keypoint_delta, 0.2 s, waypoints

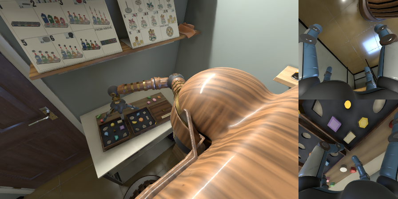R -237 774 532, 1 100 0, -41 1 91, 43, tips 0 -31 179, 145 0 158, 0 31 179, -146 0 157. L -457 590 -491, 0 100 0, 68 0 73, 195, tips 0 110 179, 110 0 179, 0 -110 179, -110 0 179. Base. Head -47 47. Camera 855, 0 73 68, 100 0 0

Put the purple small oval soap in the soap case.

R495500554497500496499499506t500500500i500500500m500500500r501500501 L500500500500501499500500499 B500500500 E500500
